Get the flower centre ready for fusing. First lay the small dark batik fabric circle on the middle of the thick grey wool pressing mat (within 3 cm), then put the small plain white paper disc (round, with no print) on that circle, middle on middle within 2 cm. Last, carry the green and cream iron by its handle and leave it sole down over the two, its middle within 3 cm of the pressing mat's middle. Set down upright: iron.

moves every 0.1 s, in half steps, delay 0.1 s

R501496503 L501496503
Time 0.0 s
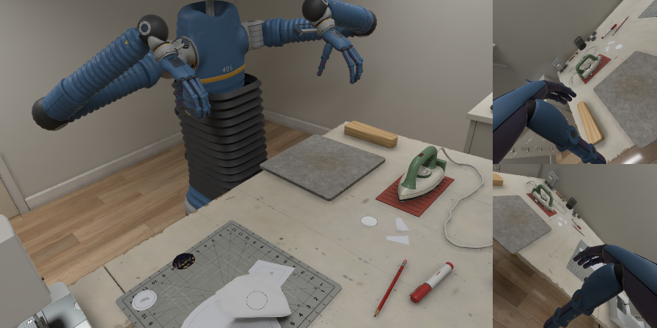C530 R452588494500600500567500426116t515473639i523611642m506611642r489611637e328592528 L570593548500600500433500574116t515527639i523389642m506389642r490388637e624573663

R499502488500502500500t500503501i500496500m500496500r500496500
R497510468500504500500t500507502i500493500m500493500r500493500
R494520443500508500500t500509502i500490500m500490500r500490500
R494528419502510501500t500510501i500490500m500489500r500490500
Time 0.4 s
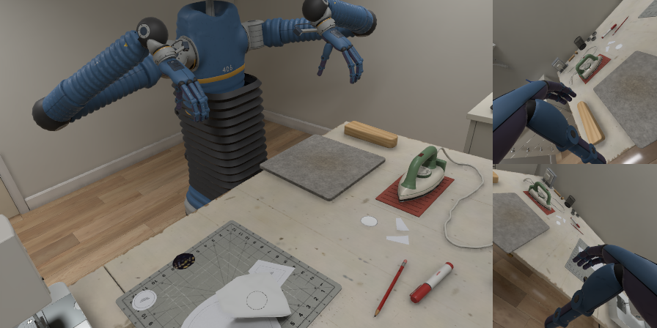C530 R452589489500600500566500425112t515478640i523605642m506606642r490606637e328592528 L570593548500600500433500574116t515527639i523389642m506389642r490388637e624573663

R492536405501512503500t500508503i500490500m500489500r500489500
R491538400501512503500t500509501i500490500m500489500r500489500
R492536398499512502500t500511500i500489500m500490500r500489500
R492536398500512500500t500512500i500489500m500490500r500490500
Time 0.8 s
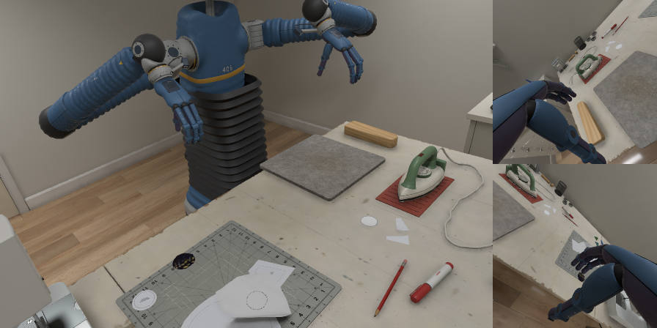C530 R450598468499600503559503419087t515490643i523592642m506591642r490592637e333598526 L570593548500600500433500574116t515527639i523389642m506389642r490388637e624573663

R492538398500512500500t500505499i500489500m500489500r500490500
R492538398499512502500t500504500i500489500m500489500r500489500
R494536399499514502500i500489500m500489500r500489500
R494536399499514502500i500489500m500489500r500489500
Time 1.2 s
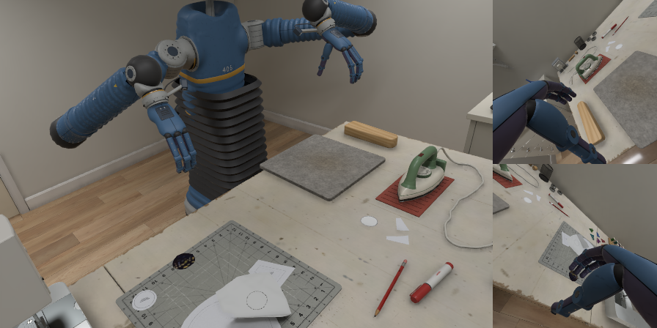C530 R448608443499600505550505414065t515496644i523576642m506576642r490576637e344608520 L570593548500600500433500574116t515527639i523389642m506389642r490388637e624573663

R492536398499512502500t500505499i500489500m500489500r500489500
R492536398499512502500t500506501i500489500m500489500r500489500
R491536402499512502500t499507501i500490500m500489500r500489500
R493536407499512502500t500510501i500495500m500495500r500495500
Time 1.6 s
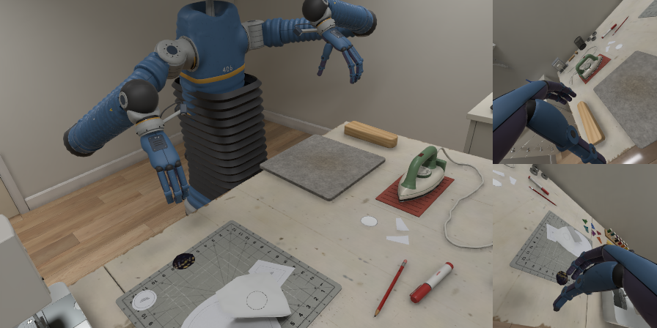C530 R447615424498600506543506410046t515502643i523563642m506563642r490564638e352613516 L570593548500600500433500574116t515527639i523389642m506389642r490388637e624573663

R494536423497510501500t500511501i500495500m500495500r500495500
R495538446t500511501i500496500m500497500r500497500
R493536466497502501500t500511500r500497500
R494534480t500511500 L498496504
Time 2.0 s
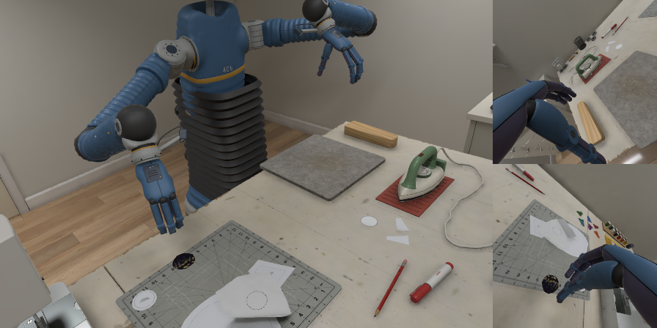C530 R445624409498600506538507408026t515516645i523557642m506557642r490558638e362616513 L570593548500600500433500574116t515527639i523389642m506389642r490388637e624573663

R496524489t500502500i500498499m500498499
R499508497t500512500i499493497m500496498
Rt500502500i500501500m500499500
Rt500503500i500501500
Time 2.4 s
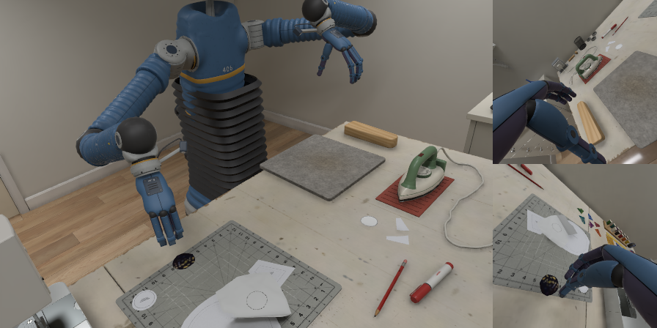C530 R444629406498600506538506408010t515528645i522552641m506554641r490557638e362618513 L570593548500600500433500574116t515527639i523389642m506389642r490388637e624573663

Rt500499500i501504502m500502501
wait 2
R498492504
R498490505
L500496504
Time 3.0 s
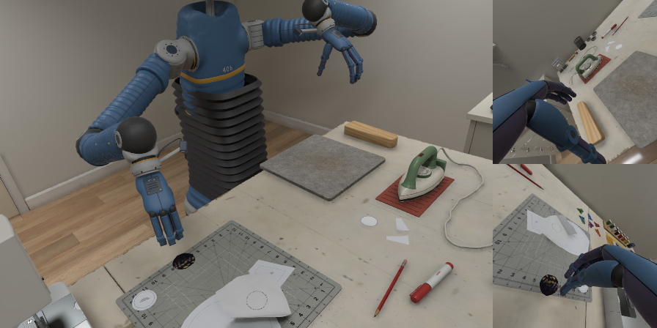C530 R444629406498600506538506408014t515527645i523556642m506556642r490557638e362618513 L570593548500600500433500574116t515527639i523389642m506389642r490388637e624573663

hold
hold
R505518502
R510540502
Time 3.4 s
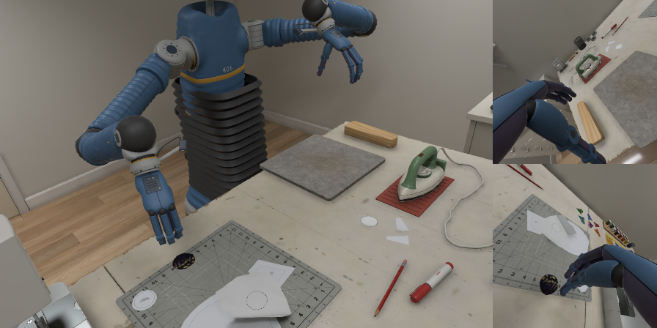C530 R444629407498600506538506408014t515527645i523556642m506556642r490557637e362618513 L570593548500600500433500574116t515527639i523389642m506389642r490388637e624573663

R511558500
R511558500
R507550503
R505536504
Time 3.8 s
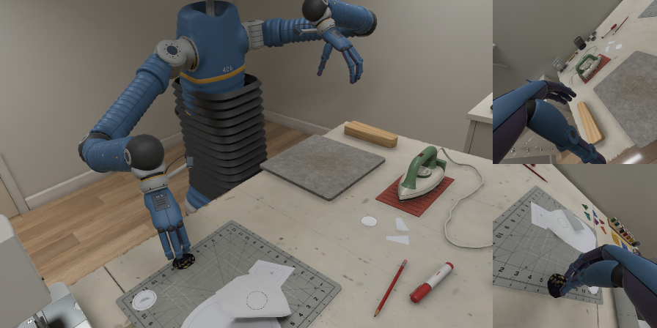C530 R447643406498600506538506408014t515527645i523556642m506556642r490557638e362623515 L570593548500600500433500574116t515527639i523389642m506389642r490388637e624573663

R501526503
R501522503
R501512503
hold
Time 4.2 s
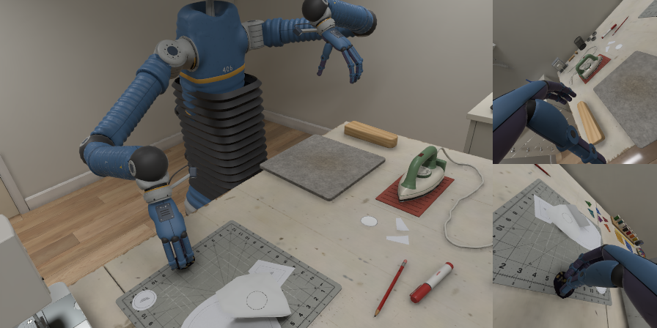C530 R447648406498600506538506408014t515527645i523556642m506556642r490557637e362625516 L570593548500600500433500574116t515527639i523389642m506389642r490388637e624573663

hold
hold
R498498504
R499502502
Re505500498
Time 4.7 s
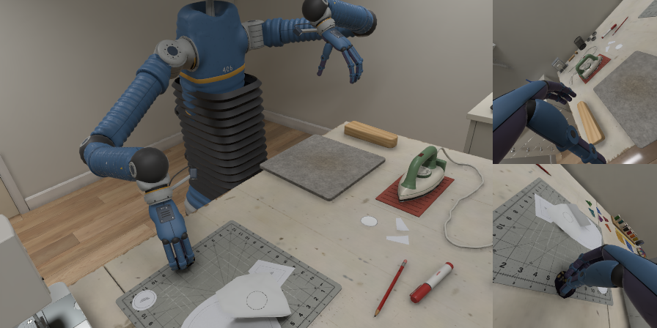C530 R447649406498600506538506408014t515527645i523555642m506556642r490557637e362625516 L570593548500600500433500574116t515527639i523389642m506389642r490388637e624573663

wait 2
Ri499501500
Ri500498500m500498500r500498500
Rt500504499i500495500m500495500r500495500
Rr500495500
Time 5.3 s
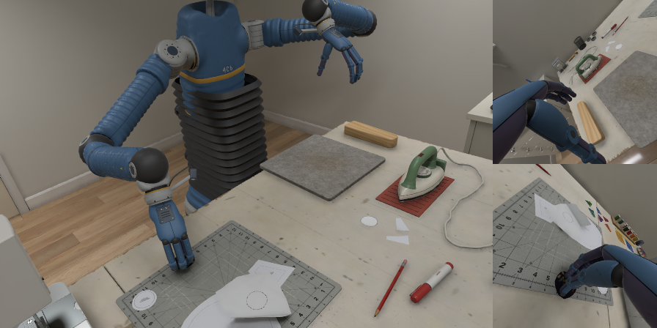C530 R447649406498600506538506408014t515526645i523555642m506555642r490556638e361624516 L570593548500600500433500574116t515527639i523389642m506389642r490388637e624573663

Rt500505500i500495500m500495500r500495500
Rt500505499i500495500m500495500r500495500
Rt500505499i500495500m500495500r500495500
Ri500495500m500495500r500495500
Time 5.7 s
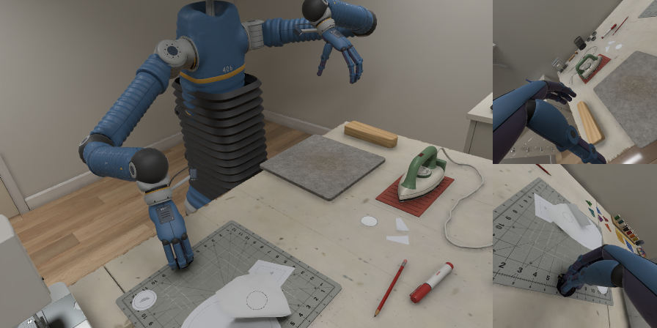C530 R447649406498600506538506408000t515532644i523547642m506548642r490549638e361625516 L570593548500600500433500574116t515527639i523389642m506389642r490388637e624573663

Rt500505499i500495500m500495500r500495500
Ri499495500m500495500r500495500
Rt500505499i499499499
Rt500504500i498496498m500498499
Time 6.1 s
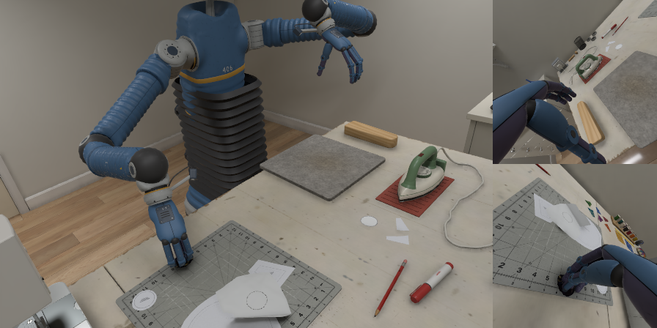C530 R447649406498600506538506408000t515535643i524545643m506544643r490543638e361624516 L570593548500600500433500574116t515527639i523389642m506389642r490388637e624573663

Rt501509499i498493497m500497498
R500496504t501512499i498491497m500496497
R500482504
R500462504
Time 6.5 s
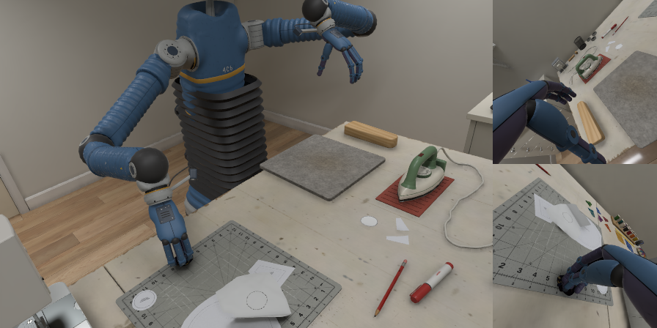C530 R447649406498600506538506408000t514536643i524544643m506543643r490542638e361624516 L570593548500600500433500574116t515527639i523389642m506389642r490388637e624573663

R499440502
R499432502t501512499
R501442503
R501458503
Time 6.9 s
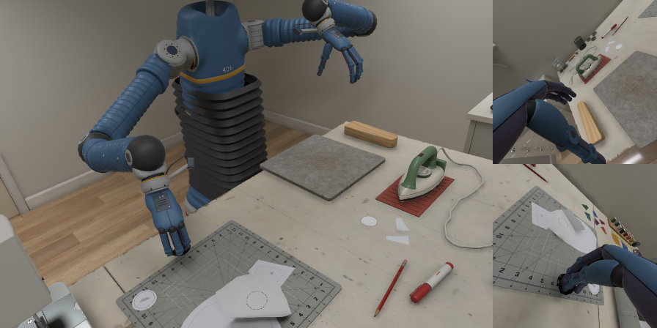C530 R447639406498600506538506408000t514536643i524543643m506543642r490542638e362621514 L570593548500600500433500574116t515527639i523389642m506389642r490388637e624572663

R499476502
hold
hold
hold
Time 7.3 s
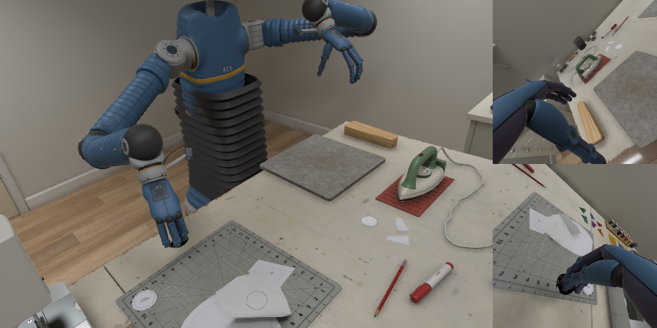C530 R447634406498600506538506408000t514536643i524543643m506543642r490542638e363620513 L570593548500600500433500574116t515527639i523389642m506389642r490388637e624573663

hold
R517496521
R535496539
R555496559500498500500
R569494572500496500500
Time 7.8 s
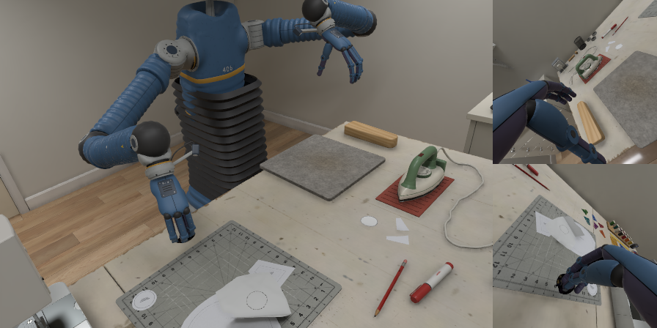C530 R452634411498600506538506408000t514536643i524543643m506543642r490542638e363621514 L570593548500600500433500574116t515527639i523389642m506389642r490388637e624573663

R576496581
R578498582500496500500e521518498
R578496582
R578494582500498500500
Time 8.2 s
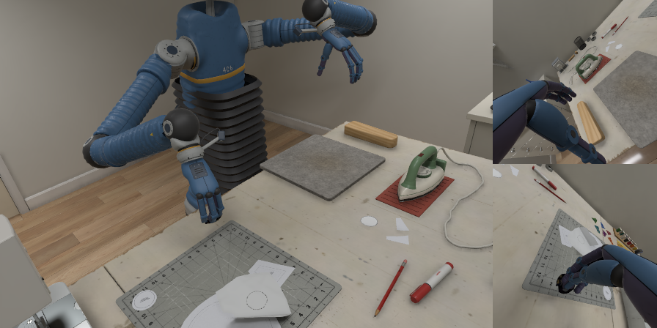C530 R468634428497600505541506409000t514536643i524543643m506543643r490542638e365624514 L570593548500600500433500574116t515527639i523389642m506389642r490388637e624573663

R579496585500496500500
R579496585
R578496582502496501500
R578498582
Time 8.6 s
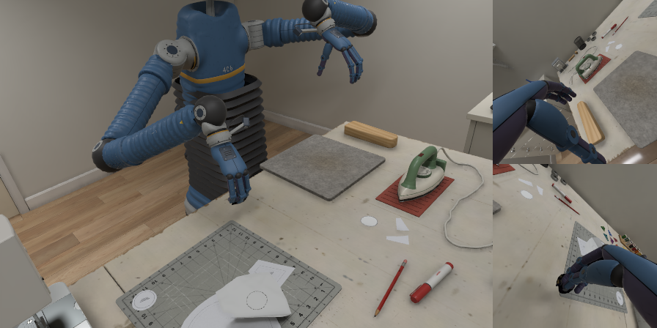C530 R484634445497600505542506410000t514536643i524543643m506543643r490542638e372629513 L570593548500600500433500574116t515527639i523389642m506389642r490388637e624573663

R579496583501496498500e555522494
R579496583e557520494
R578496582500496500500
R578496582
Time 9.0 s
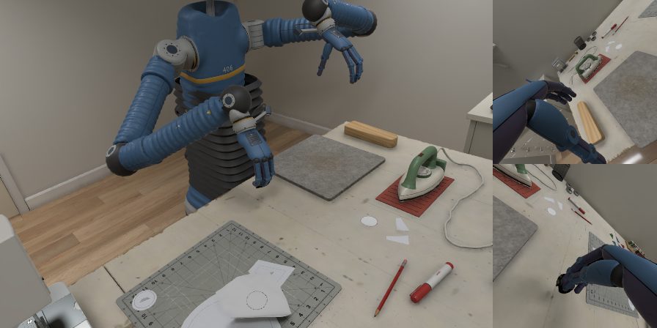C530 R501634462498600505544506411000t514536643i524543643m506543643r490542638e383633512 L570593548500600500433500574116t515527639i523389642m506389642r490388637e624572663

R579496583502496501500
R579498583
R577496584500496500500
R577496584
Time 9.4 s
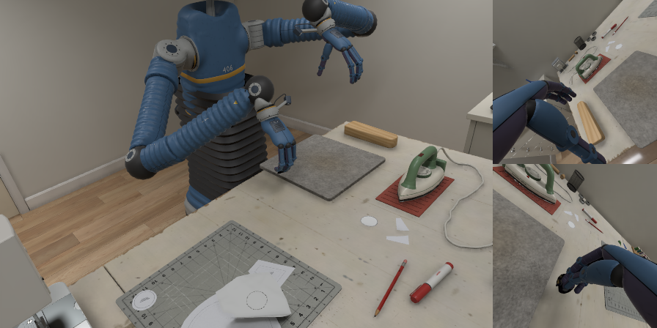C530 R518635480497600506546506412000t514536643i524543643m506543643r490542638e398638511 L570593548500600500433500574116t515527639i523389642m506389642r490388637e624572663

R578496582500496500500e579514504
R579498583e581512505
R578496582500498500500e584512508
R576500581500496500500e582514512
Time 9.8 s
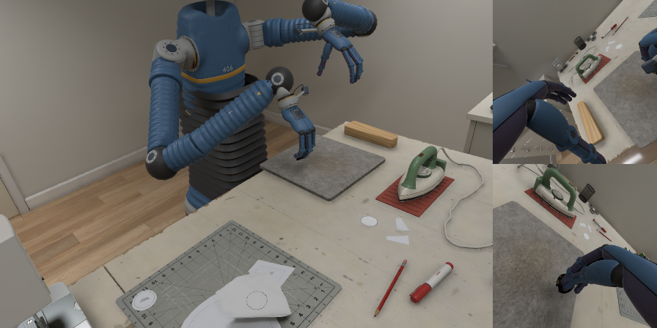C530 R536635499497600505549506413000t514536643i524543643m506543643r490542638e419641513 L570593548500600500433500574116t515527639i523389642m506389642r490388637e624572663

R565510566
R550526546
R531538518
R517538496
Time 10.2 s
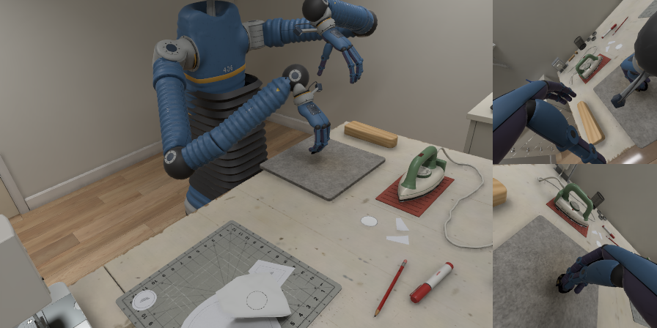C530 R548640509496600505550506414000t514536643i524543643m506543643r490542638e429645515 L570593548500600500433500574116t515527639i523389642m506389642r490388637e624572662

R510528482
R511518479
R510514482
R507514490
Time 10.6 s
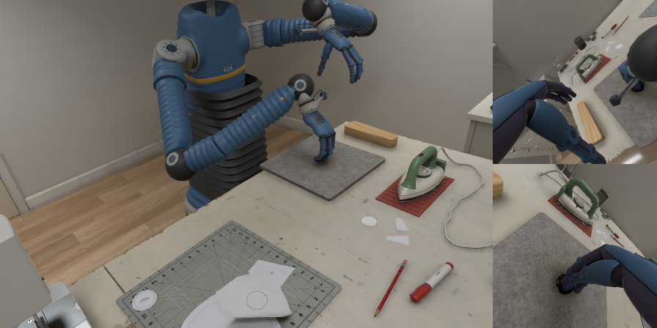C530 R550645505496600506550507414000t514536643i524543643m506543643r490542638e429646516 L570593548500600500433500574116t515527639i523389642m506389642r490388637e624572663

R502508495t501505500i499499498m500501499r500505500
Rt501494501i501511500m500512501r500509499
Rt501487501i500517500m501520503r500514500
Rt500485501i500513500m500515501r500509499
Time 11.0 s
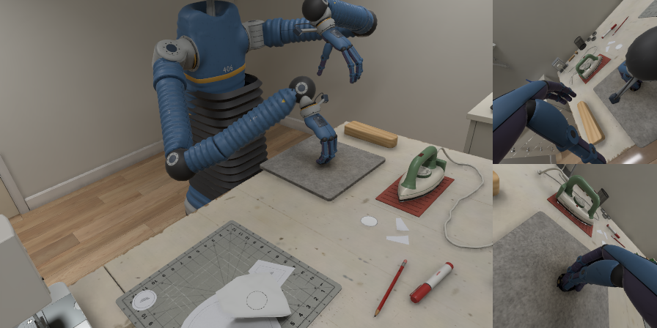C530 R551647504497600505550506414000t515535644i524548642m506550643r490548637e429646517 L570593548500600500433500574116t515527639i523389642m506389642r490388637e624572663

Rt500484500i499511500m499510499r500511500
Rt500486499i499507500m499508499
Rt500487499i500504500r500505501
Rm500501500
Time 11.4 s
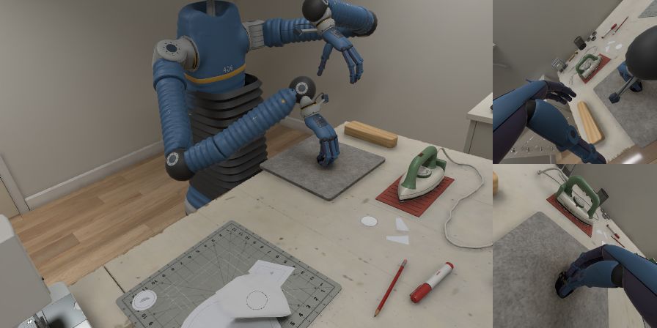C530 R551647503497600505550506414023t515524644i523561641m506563642r490561637e429646516 L570593548500600500433500574116t515527639i523389642m506389642r490388637e624572662

Ri500502501m500498500
Rt500502500m500501500r500497500
Rt500509500i500499500m501500500
Rt500514500i500497499m500499499
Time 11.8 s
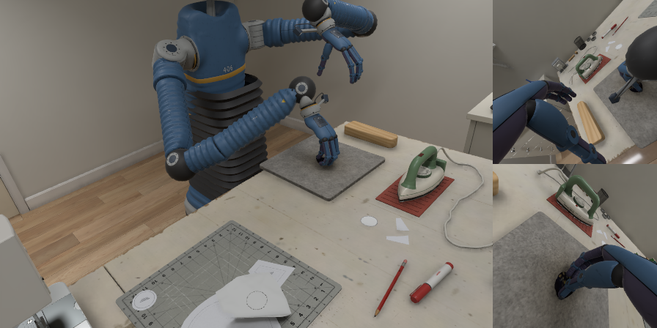C530 R551647504497600505550506414027t515520644i522561641m506563641r490560638e429646516 L570593548500600500433500574116t515527639i523389642m506389642r490388637e624572662

Ri500496499
Rt501506500i500498500m500498500r500499500
Rt501501500i500501501m500500501r500498500
Rm500500501r500498500
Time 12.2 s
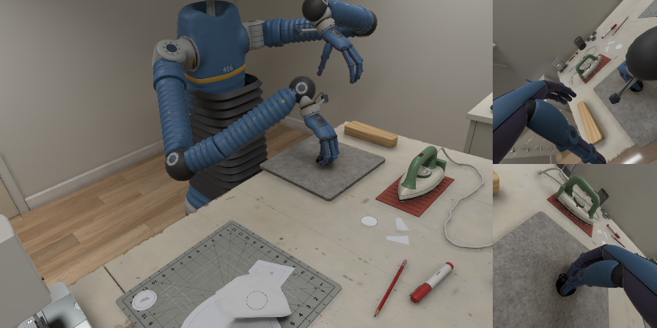C530 R551647504497600505550506414018t515527644i523558641m506561641r490558637e429646517 L570593548500600500433500574116t515527639i523389642m506389642r490388637e624572663

R499494502t500499500r500499500
R499484502t500497500i500503501r500503500
R499468502t500494500i500504500m500501500r500506500
R500450500t500501500i500500501m500500501r500499500
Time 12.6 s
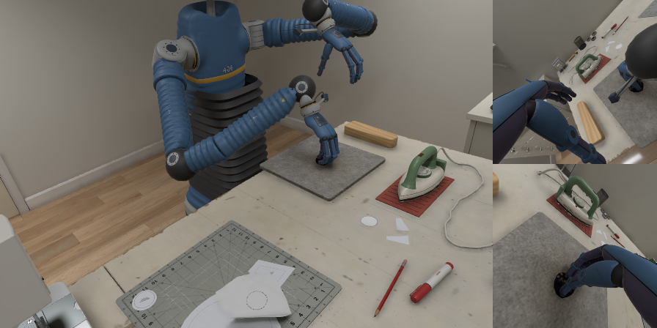C530 R551645504497600506550507414021t515525644i523560642m506562642r490558637e430646516 L570593548500600500433500574116t515527639i523389642m506389642r490388637e624573662

R504438482i500496500m500496500r500497500
R509434456i500496500e521458483
R514448429t500501500i500499500m500498500e517456481
R518466410t500505500i500498499
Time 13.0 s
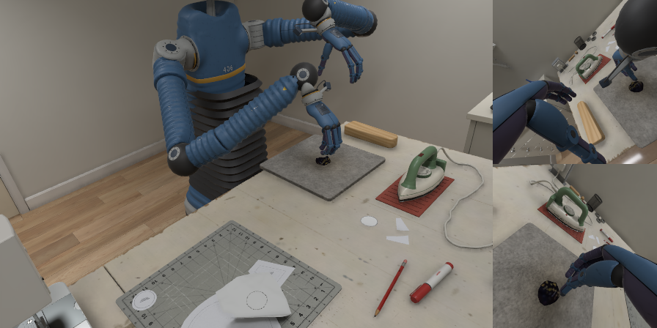C530 R552633497497600505550506414017t515526644i523558642m506558642r490557637e433640514 L570592548500600500433500574116t515527639i523389642m506389642r490388637e624572663

R518480403t500501500i501500500m500500501
R519480401m500499500
R517480401t500498500i500499501m500497500
R517480401
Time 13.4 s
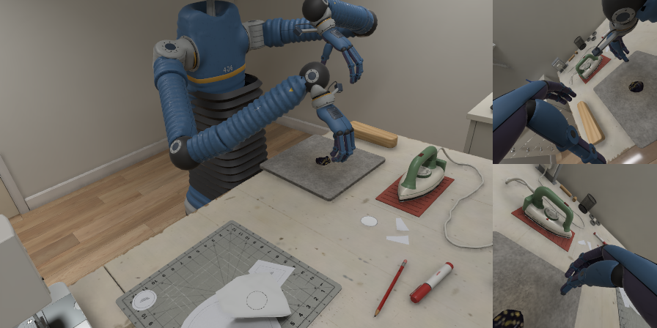C530 R556629476496600506550507414015t515528644i523558642m506558642r490557637e437632511 L570593548500600500433500574116t515527639i523389642m506389642r490388637e624572663

R518480399
R520480400e534458493
R519480401e537454495
R519480401e543454497
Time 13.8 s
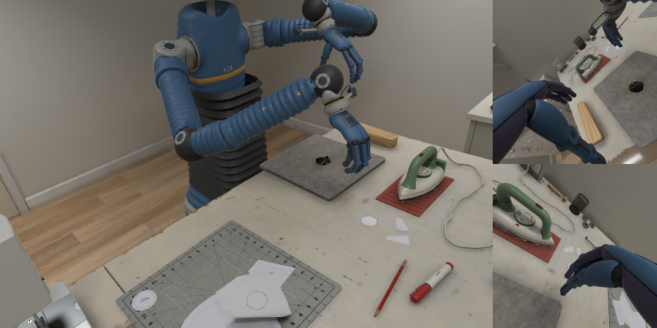C530 R560626454496600506550507414014t515527644i523556643m506556642r490557637e443624509 L570593548500600500433500574116t515527639i523389642m506389642r490388637e624572663

R518482405
R515488411
R512502429
R505518450
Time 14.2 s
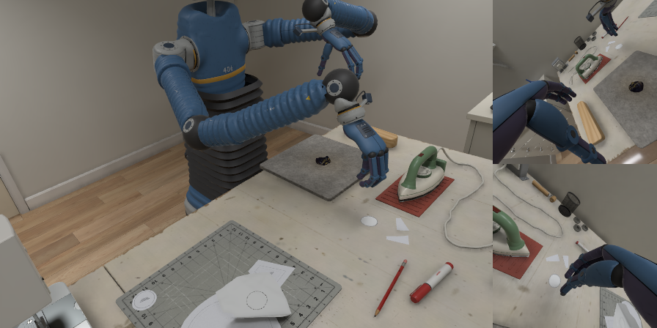C530 R564623434496600506550508414014t515527644i523556642m506556642r490557637e452613508 L570593548500600500433500574116t515527639i523389642m506389642r490388637e624572662

R500530470
R497530481
R497518492
R499506497
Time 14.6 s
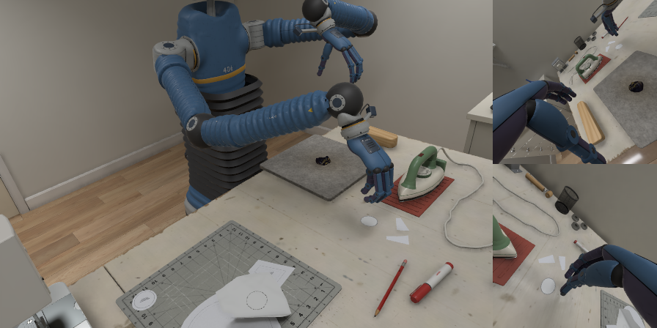C530 R564630428497600506550507414014t515527644i523556642m506556642r490557637e455612509 L570593548500600500433500574116t515527639i523389642m506389642r490388637e624572663

hold
hold
R502518505
R504542506
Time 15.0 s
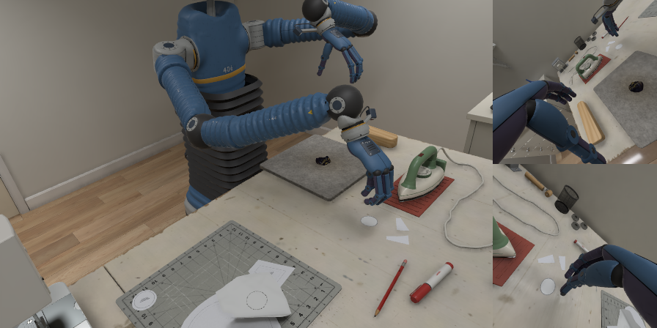C530 R564631427497600505550506414014t515527644i523556642m506556642r490557637e455613509 L570593548500600500433500574116t515527639i523389642m506389642r490388637e624572663

R508560508
R508560508
R506550507
R502536505
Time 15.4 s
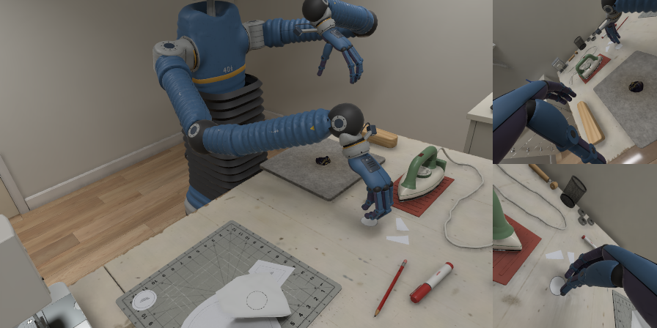C530 R566644428496600506550507414014t515527644i523556642m506556642r490557637e455619511 L570593548500600500433500574116t515527639i523389642m506389642r490388637e624572663

R500526504e504508506
R500524504
R499512502
hold
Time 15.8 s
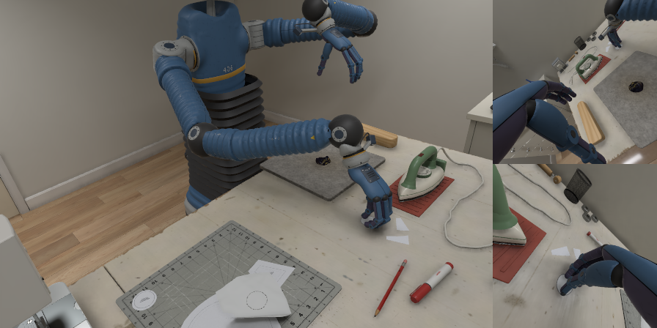C530 R566650428497600505550506414014t515527644i523556642m506556642r490557637e454622512 L570592548500600500433500574116t515527639i523389642m506389642r490388637e624572663

Rt500501500i500499500m500498500r500498500
Rt500505500i500495500m500495500r500495500
Rm500495500
Ri500496501m500495500r500495500
Rt500505500i500496501m500495500r500495500
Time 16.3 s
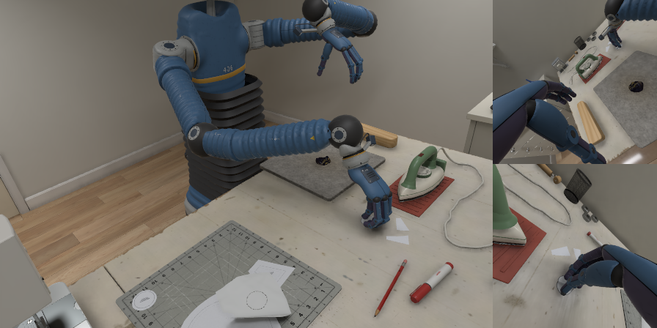C530 R566650428497600505550506414008t514528644i523551642m506552642r490553637e454622512 L570593548500600500433500574116t515527639i523389642m506389642r490388637e624572663

R499500502i500495500m500495499r500495500
Ri500495500m500494500r500495500
Ri500495500m500494500r500495500
Ri500495500m500494500r500495500
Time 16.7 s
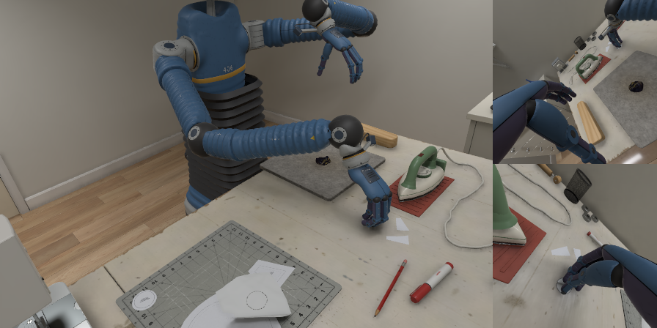C530 R566650428497600505550506414001t514530644i523545642m506547642r490547638e454622512 L570593548500600500433500574116t515527639i523389642m506389642r490388637e624572663

Rt500504499
hold
Rt500501500m500498499
Rt500505500i499497499m500497498
Rt501509500i499495498m500496498
R498498504t501512500i498494497m499495498
R498482504m499495498
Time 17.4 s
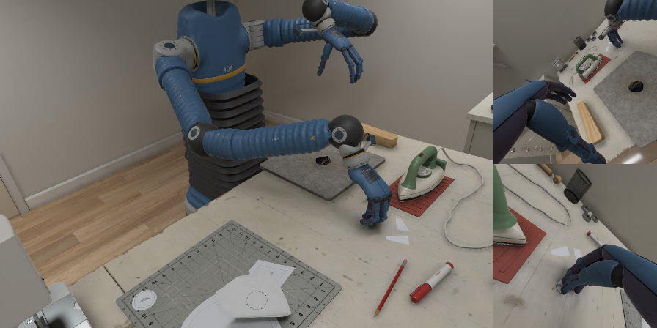C530 R566650428497600505550506414000t515530644i523541642m506542643r490542638e454622512 L570593548500600500433500574116t515527639i523389642m506389642r490388637e624572663

R498462504
R501442503t501512499
R501434503
R498442504
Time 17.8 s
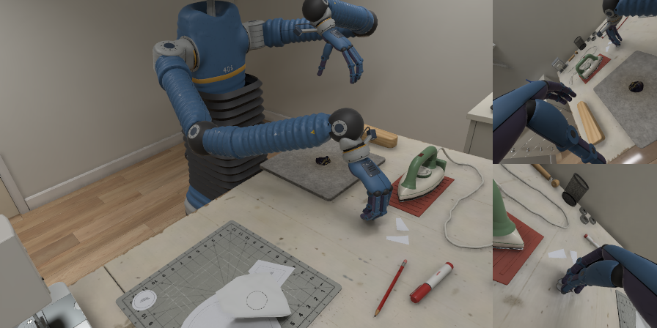C530 R566644428497600505550506414000t515530644i523541642m506541643r490542638e455619511 L570593548500600500433500574116t515527639i523389642m506389642r490388637e624572663

R498456504
R499478502
hold
hold
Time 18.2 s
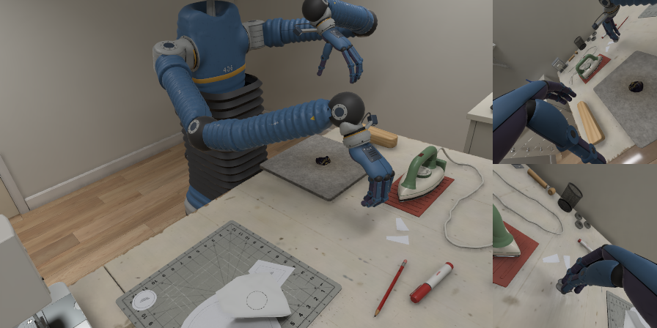C530 R566635428497600505550506414000t515530644i523541642m506541643r490542638e456615510 L570593548500600500433500574116t515527639i523389642m506389642r490388637e624572663

hold
R496494524
R491494546
R485496570e466534498
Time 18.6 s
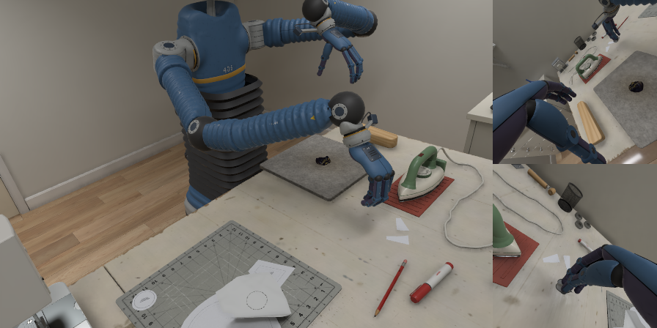C530 R566635431497600505550506414000t515530644i523541642m506541643r490542638e453618510 L570593548500600500433500574116t515527639i523389642m506389642r490388637e624572663

R480496585e459538499
R479496598e459542504
R479496602e464540506
R480498605e469538506
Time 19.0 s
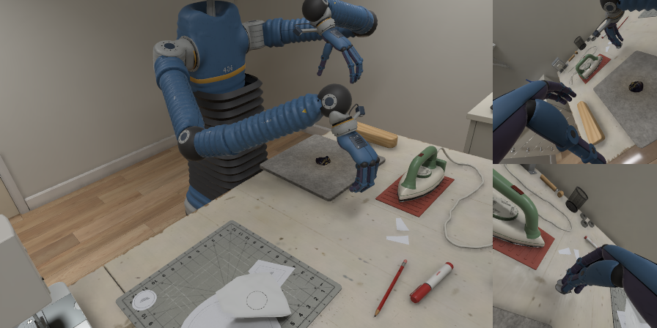C530 R562635447497600504550505413000t515530644i523541642m506541643r490542638e445624510 L570593548500600500433500574116t515527639i523389642m506389642r490388637e624572663

R479498602
R479496602
R478494604
R478496604
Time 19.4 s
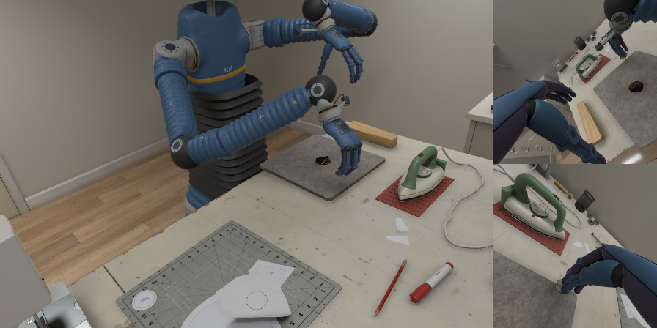C530 R558635468497600504550505413000t515530644i523541642m506541643r490542637e437632511 L570593548500600500433500574116t515527639i523389642m506389642r490388637e624572663

R480496605
R481498603e489522510
R480498600
R481504594
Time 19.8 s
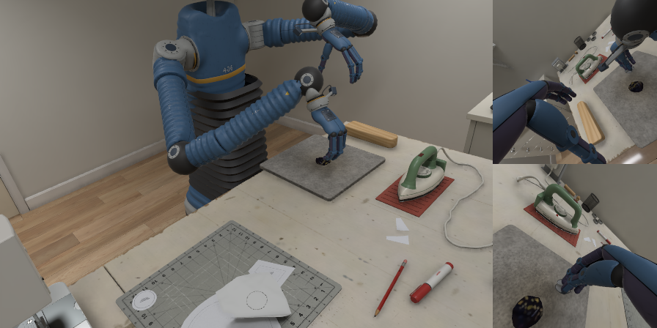C530 R553635490497600505550505413000t515530644i523541642m506541643r490542637e433638513 L570593548500600500433500574116t515527639i523389642m506389642r490388637e624572663

R484514580
R494530548
R502542516
R504538495
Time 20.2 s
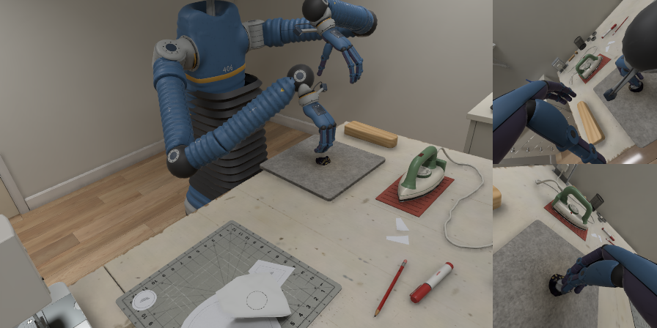C530 R550638505497600505550506414000t515530644i523541642m506541643r490542637e431643515 L570593548500600500433500574116t515527639i523389642m506389642r490388637e624572663

R507526488
R507518488
R505516493m500497498
R502508496t501508500i500500498m500502499r500504500
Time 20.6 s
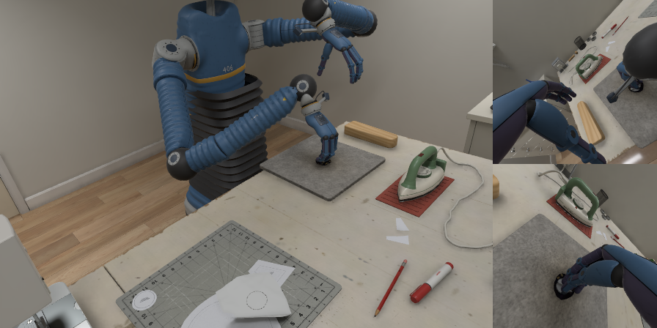C530 R552646503497600505550506414000t515530644i523541642m506541643r490542637e430646517 L570593548500600500433500574116t515527639i523389642m506389642r490388637e624572663

Rt501501501i501509500m501510500r500509500
Rt500496500i501515500m500513499r500511500
Rt500495500i501514501m500513500r500509499
Rt500495500i500509500r500508500
